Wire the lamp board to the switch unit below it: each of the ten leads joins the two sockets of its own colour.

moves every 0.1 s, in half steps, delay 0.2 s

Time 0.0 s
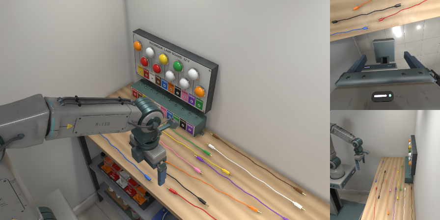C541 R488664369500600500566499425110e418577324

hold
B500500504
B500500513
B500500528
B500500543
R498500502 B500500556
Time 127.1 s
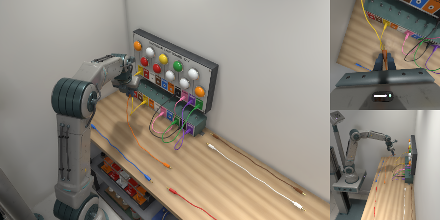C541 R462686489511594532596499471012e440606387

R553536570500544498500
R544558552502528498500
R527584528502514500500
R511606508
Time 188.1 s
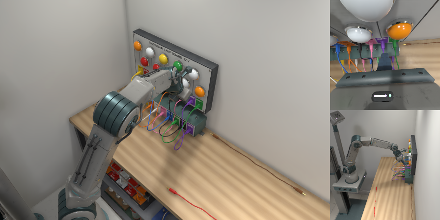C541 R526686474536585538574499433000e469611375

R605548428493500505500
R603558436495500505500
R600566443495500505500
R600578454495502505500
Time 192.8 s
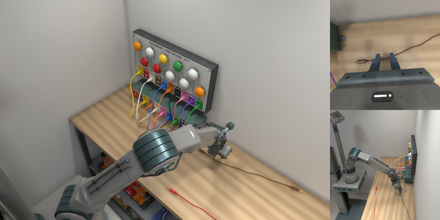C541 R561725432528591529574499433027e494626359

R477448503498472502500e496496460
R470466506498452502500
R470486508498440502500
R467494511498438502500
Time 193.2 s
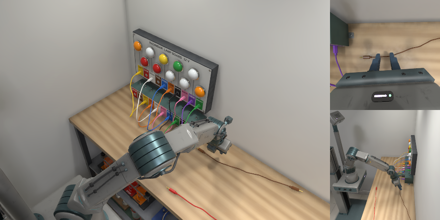C541 R558718433524592532582498443027e492625356

R468498514498438502500
R472502515498438502500
R474504515498436502500
R476504515498436500500
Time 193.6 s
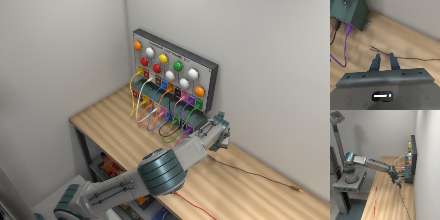C541 R552716435508593537598499482027e498631347

R478506518498438500500e540550502
R478508518496438499500e538550512
R479510520496438499500
R482514519498438500500
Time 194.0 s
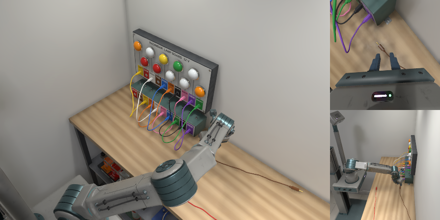C541 R547717439492593535597499525027e506641345

R484520517498438500500
R487530514498440498500
R489540512498454498500
R492546507500472500495
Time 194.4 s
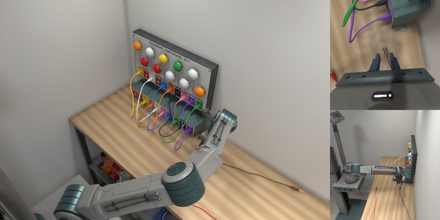C541 R543721442478594526577500564027e512650351

R498532502500488500500
R500514500500496500500
hold
hold
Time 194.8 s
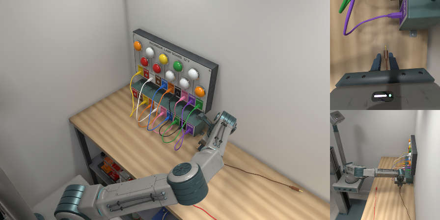C541 R542728443474594521564500577022e516657355

hold
R504508501500502500500
R506516501500504500500
R506526501500504500500
R502528500e507518497
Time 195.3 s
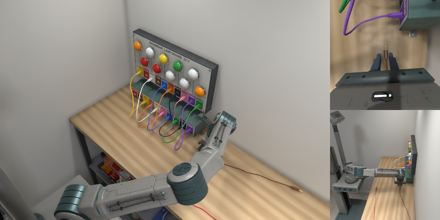C541 R542729443474594521564500577022e516657355

R500522500
R500514500
hold
hold
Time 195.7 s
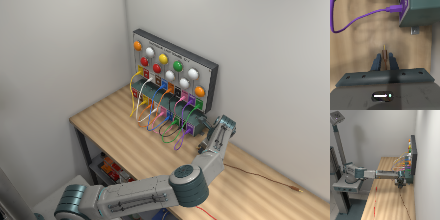C541 R543734444475594522565500576022e517660355

hold
R500500498500500500478
hold
hold
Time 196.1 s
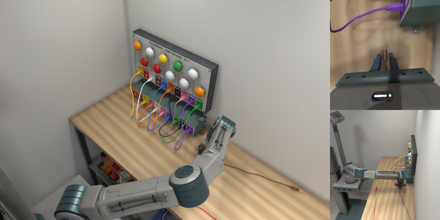C541 R543734444475594522565500576022e517660355

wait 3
R493474494500502500500
R482448486500504500500
R455432472500510500500
R426440462500518500500
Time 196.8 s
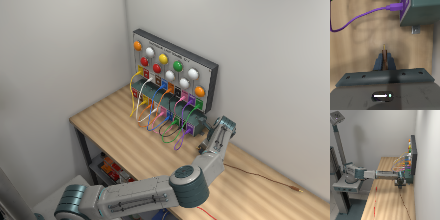C541 R543733443475594522566500575012e517659355

R399454464500524500500e448422436
R384464478500528500500
R375472500500532502500
R374474516500534502500
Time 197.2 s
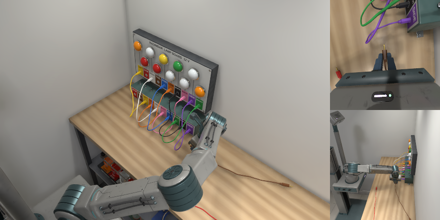C541 R530721437478594525574499568012e508645344

R376474533500538502500
R380472544500540502500
R385470553500542500500
R388470558500542500500e408428558
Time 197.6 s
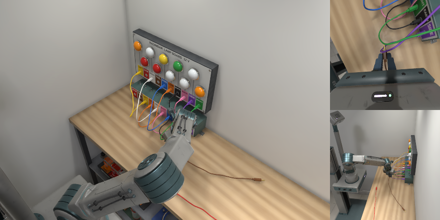C541 R505716440485594529588499548012e494628343

R391470561500542500500
R392468565502544502500
R397466570502546500500
R400466575500546500500
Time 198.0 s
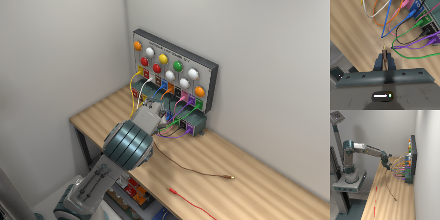C541 R483710451494594533598499520012e475613355

R408466577500542500500e431484565
R416466578502540502500e461498561
R425464582502540502500e482508568
R430460589500540500500e490516578
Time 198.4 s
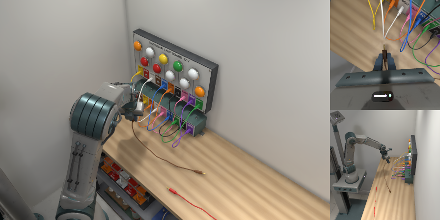C541 R463703467505594533599498489012e456605370

R440456600500540500500e501526592
R457454609500538500500
R482456617502536500500
R503462621502534498500
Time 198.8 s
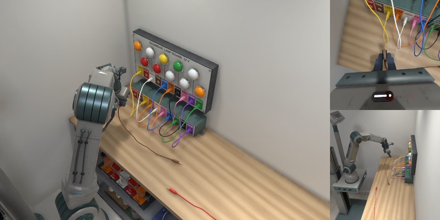C541 R449695485514594531593499462012e453608385

R528476618502532498500
R547494614500528500500
R556524595500520500500
R551550570502512500500e517564567
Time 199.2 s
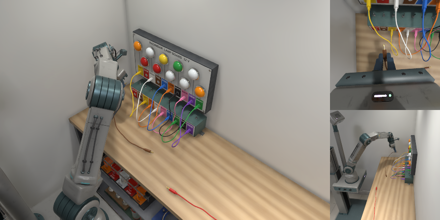C541 R448688505520594528582499443011e454619407

R533578538e520544539
R516602513e518530522
R500614500e513522515
R496614497e510526519
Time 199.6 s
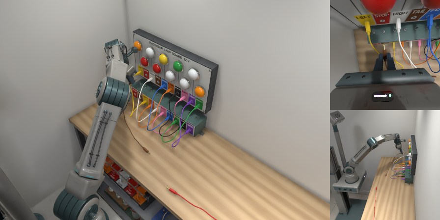C541 R458694522524594524574499433011e457632422

R498598498500500500500e508526518
R500582498e506524518
R500554500e505518513
R502536500
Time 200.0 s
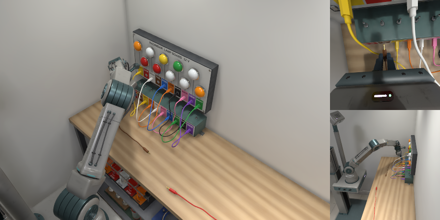C541 R459719523524594525574499433011e459637426

R502518500
hold
hold
hold
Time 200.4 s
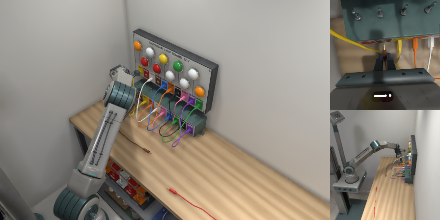C541 R459727523524594525574499433011e460640428

hold
R500500500502500498500
R503498505508500493500
R507498508510500490500
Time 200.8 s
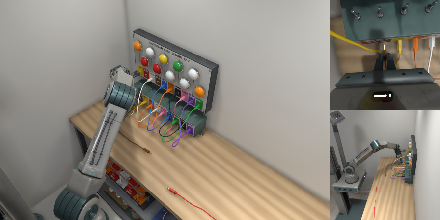C541 R459727523524594525574499433011e460640428

R507498508
R507498508
R507500508
R507500508
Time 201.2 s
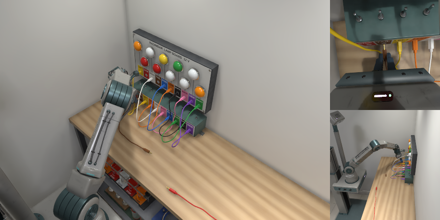C541 R460727524528591530574499433011e458639427

R511500508
R512500511
R502502500500500500500
R502502500502500498500
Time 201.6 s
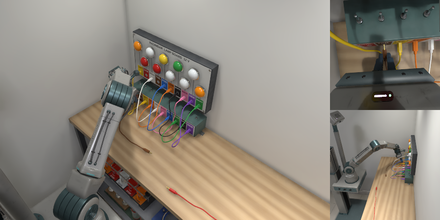C541 R460727525528592529574498433011e458640428

hold
R502498500
hold
hold
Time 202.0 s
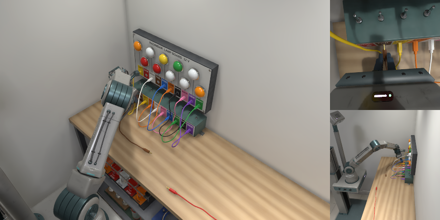C541 R460727525528591529574498433011e458639428

R500498498
R499498496
R499498496495500505500
R498500500490500508500
R500502500492500509500
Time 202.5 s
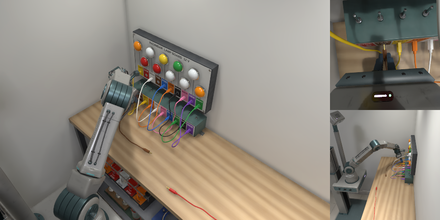C541 R460727524528591529574499433011e458639427

R498502500
R498500500
hold
hold
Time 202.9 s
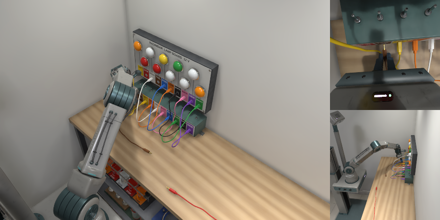C541 R460727524524594525574499433011e460641428

R502498498
R504500501
R505500505
R505502507498500500500
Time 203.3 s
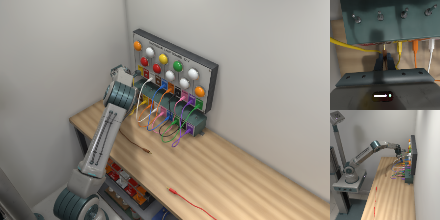C541 R460727524524594525574499433011e459641428

R505500507
R507498508
R507498508
R505498507502500498500
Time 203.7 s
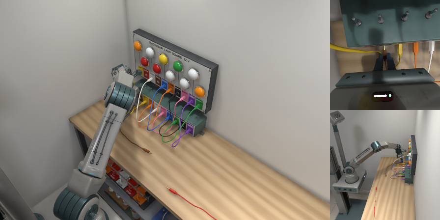C541 R461727525524594524574498433011e460642429

hold
hold
R500500502
R496500497
hold
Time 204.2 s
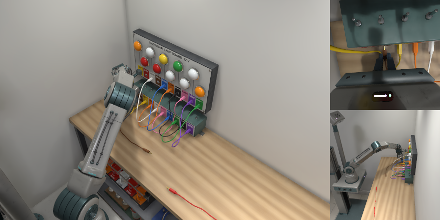C541 R461727525524594524574498433011e460643430

R497500495
hold
hold
R497500495
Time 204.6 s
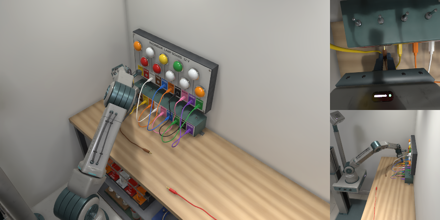C541 R461727525524594525574499433011e459642429

R496500497
R500500500
R502500502
R505500507
R509500508
hold
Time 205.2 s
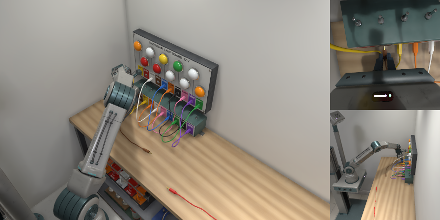C541 R461727525525594525574498433011e459642429

R505500507
hold
R505500505501498496500
R507500504499498496500
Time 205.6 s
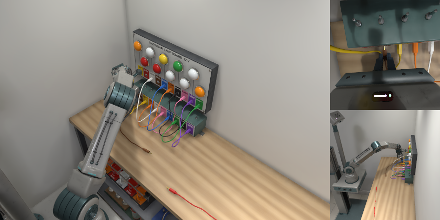C541 R461727525524594524574498433011e459643430

R507500504497500493500
hold
R508500502
R508502502
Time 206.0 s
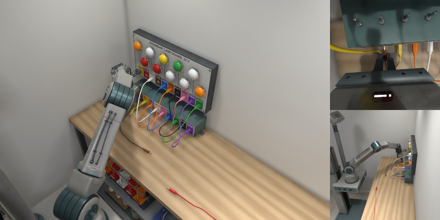C541 R461727525526594522574496433011e459643430

R507502504
R507500504
R510500502
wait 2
R512500501
R513500499
R515502499
R512504501
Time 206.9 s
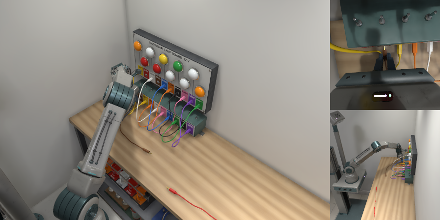C541 R461727525526594522574495433011e458643430

hold
R515506499
R512506501
R512506502
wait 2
R509506504
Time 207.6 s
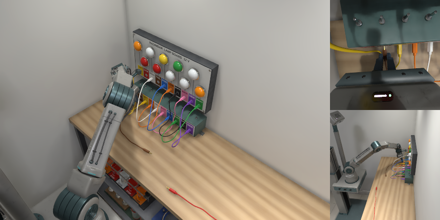C541 R461727525526594522574495433011e458643430

R509504504
R510504502
R510502502
hold
R512500502
R512498501
hold
R513498499
R515498499
R515498497
R517498497
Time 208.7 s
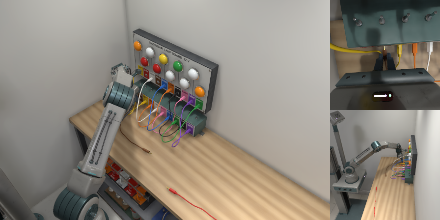C541 R461727525526594522575495434011e458643430

R517500497
R517502495
hold
R517504497
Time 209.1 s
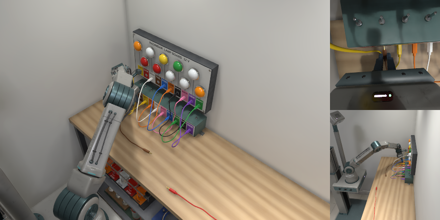C541 R461727525526594523575496434011e459643430

R516506499
R514506501500504498500
R512504502502504500500
R509504504
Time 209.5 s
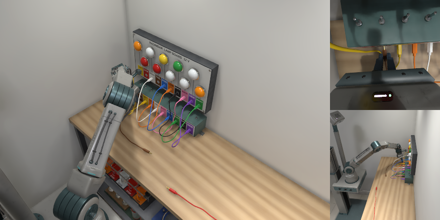C541 R461727525526594523575496434011e459642430

R509502506504502501500
R509500506502502500500
R507500506
hold
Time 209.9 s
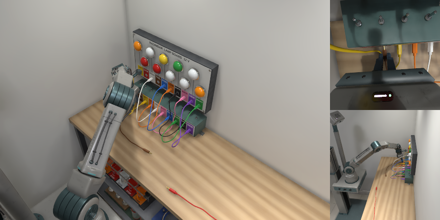C541 R461727525525594524575497434011e459642430

R507502504
hold
R507502504501500496500
hold
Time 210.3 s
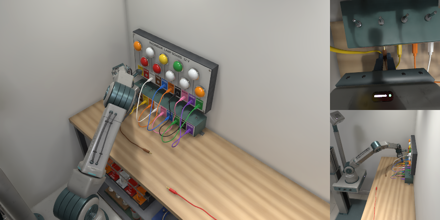C541 R461727526524594524575498433011e459643430

R507500504499500496500
R507500504498502498500
R507500504498502500500
R507502504
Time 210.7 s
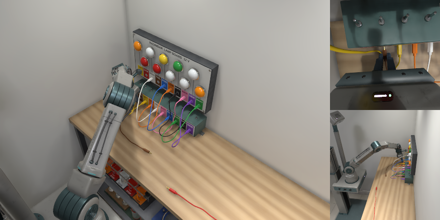C541 R461727526525594523575496434011e459643430

R509502504498500500500
R511502504
hold
R511500504500502500500
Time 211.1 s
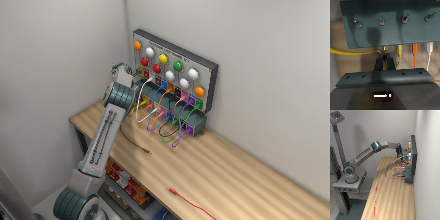C541 R461727526525594521574495433011e458644431

R511500506498502500500
hold
R509502504498500500500
R509502504
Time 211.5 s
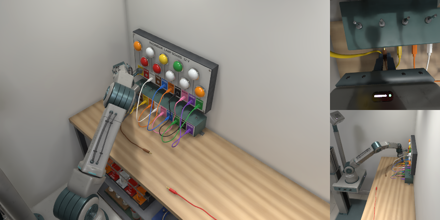C541 R462727526524595520574495433011e459645431

hold
R511502506498500500500
hold
R511502506
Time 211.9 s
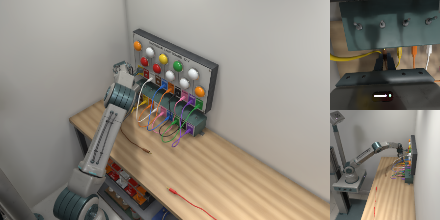C541 R462727526524595518575494434011e459646432

R509502506500502500500
R509500506498502500500
hold
R509502504500500500500
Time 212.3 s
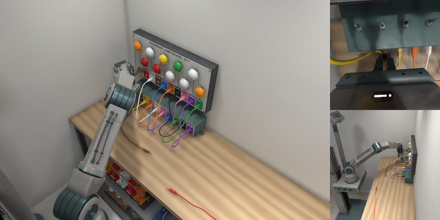C541 R462727527523596517575494434011e459647433

R509502504500500500500
R509502504498500500500
hold
R511502504498502500500
